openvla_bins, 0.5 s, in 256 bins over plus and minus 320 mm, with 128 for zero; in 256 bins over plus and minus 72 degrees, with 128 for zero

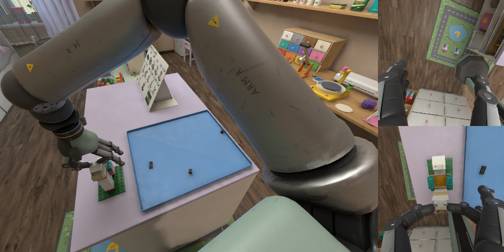R -301 124 495, -2 72 69, 92 -26 30, 20, tips 0 -20 127, 23 79 145, 0 18 128, -23 78 145. L -666 289 194, 0 73 69, 85 -36 38, 126, tips 0 76 145, 23 -74 147, 0 -74 147, -23 -74 147. Base. Head -32 43. Camera 595, 0 -73 -69

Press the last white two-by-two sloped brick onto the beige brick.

127 124 124 128 128 128 39 128 125 129 128 128 128 128 132 129 128 128 128 128 128 128 128 128 128 255 128 128 128 128 128 128 128 128 128 128 128 128 128 128 128 128 128
